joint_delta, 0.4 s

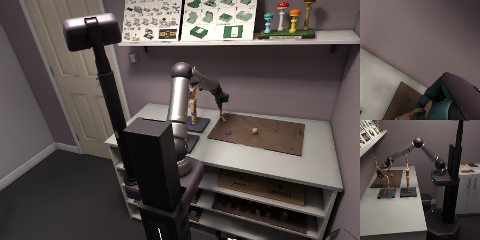R joints -10 45 -18 79 21 18 -9, 728 -23 127, 7 -3 -100, 99 -13 7, 0, tips 15 37 124, 17 55 126, 7 45 63, -11 43 56, -22 42 51. Torso joints 644. Base. Camera -644 -398 859, 77 39 -50, 39 -91 -10

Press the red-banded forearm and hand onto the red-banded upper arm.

R505510507504502485496500t502511497i502488496m500500500r500500500l500500500 B500500500
